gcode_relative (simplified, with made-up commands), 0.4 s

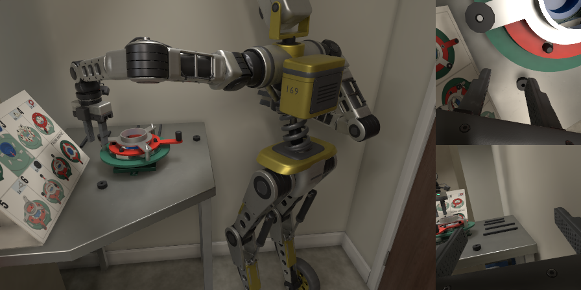R 256 -110 138, 60 76 25, 78 -63 5, 110. L 266 579 130, 0 1 -100, -87 -50 -1, 44. Base. Camera -626 771 514, 72 -53 -44, -59 -80 -1

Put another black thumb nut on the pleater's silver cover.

T2 G91 G1 X-36.1 Y14.2 Z-27.6 A0.0 B-0.1 C16.8 S44.0
